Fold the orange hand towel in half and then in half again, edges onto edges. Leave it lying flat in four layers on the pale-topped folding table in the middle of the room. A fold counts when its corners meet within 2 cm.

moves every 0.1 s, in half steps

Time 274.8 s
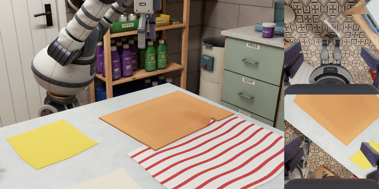C522 R503558493500600500484500401120e470524547 L507565596500600500484500401120e491527659

hold
Re494494497
Re483486494
Re476482490
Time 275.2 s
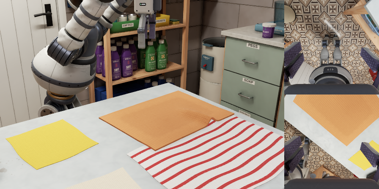C522 R503558493500600500484500401120e469523547 L507565596500600500484500401120e491527659

Re474482489
R506508506500500500460
R517522518500500500460
R529538532498498501460
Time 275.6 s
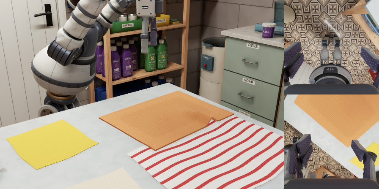C522 R505562495500600500484500401077e466521547 L507565596500600500484500401120e491527659

R539552542497498499477
R545562548
R547564552498498501500
R549564551
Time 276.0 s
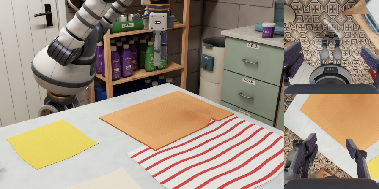C522 R515575506499600498486498401066e471524557 L507565596500600500484500401120e491527659

R549564551499498498500
R547564552499498498500e515518531
R547564552497498499500
R545564548
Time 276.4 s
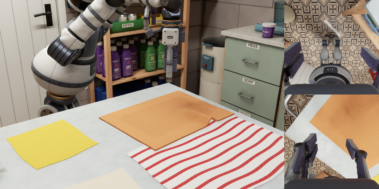C522 R524587515499600497487497401066e476529563 L507565596500600500484500401120e491527659

R542566548
R535560538500498500500
R523550526e511514508
R514532513e502502499
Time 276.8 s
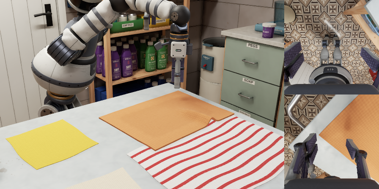C522 R532600523499600496488496401066e480534567 L507565596500600500484500401120e491527659

R505514504e498498496
hold
hold
hold
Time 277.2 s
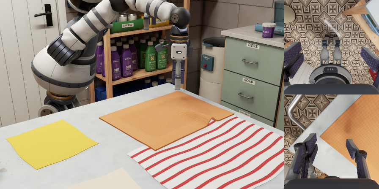C522 R533602524499600496488496401066e480534567 L507565596500600500484500401120e491527659

hold
R500502500
R502516504
R506530506
R506530506
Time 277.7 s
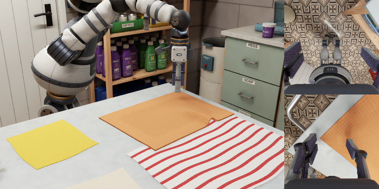C522 R533605525499600496488496401066e481535567 L507565596500600500484500401120e491527659

R502524504
R499516503499500498500
R501510502
R501506502
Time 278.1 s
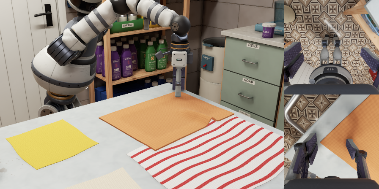C522 R533609525500600496488496401066e481536567 L507565596500600500484500401120e491527659

R500508500
R500508500
R500508500
hold
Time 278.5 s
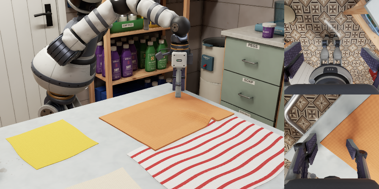C522 R533610525500600496488496401066e481536568 L507565596500600500484500401120e491527659

hold
hold
R500506500501500502492
hold
R500506496500500500486
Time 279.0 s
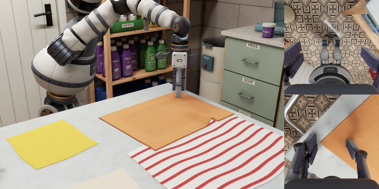C522 R533610525499600496488496401064e482537567 L507565596500600500484500401120e491527659

R499506494
R500506491501500502487
R500506491505500502500
R501506493507500501490
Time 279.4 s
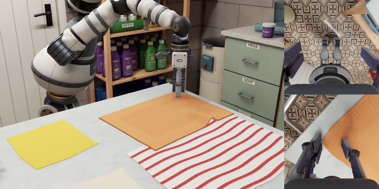C522 R533609523499600497488497401042e482537566 L507565596500600500484500401120e491527659

R500506491506500499500
R499508494506498499490
R498508492504500500490
R499508494504500500490
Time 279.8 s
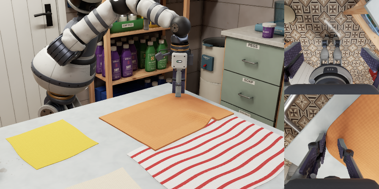C522 R533609521500600499488499401024e482536563 L507565596500600500484500401120e491527659

R501506493
R499506494503500501490
R500508491501500502490
R499506489498500501494
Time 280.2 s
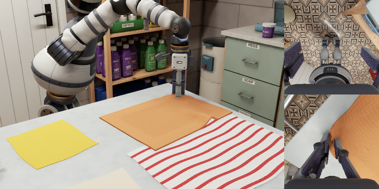C522 R533609520500600500488500401008e482536561 L507565596500600500484500401120e491527659

R498506483498500501494
R499506485
hold
hold
hold
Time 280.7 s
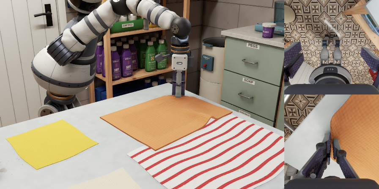C522 R533609518500600499488499401004e482536560 L507565596500600500484500401120e491527659

R507482492500492500500
R514462483502482499500
R521448480502478499500
R522444481502476499500
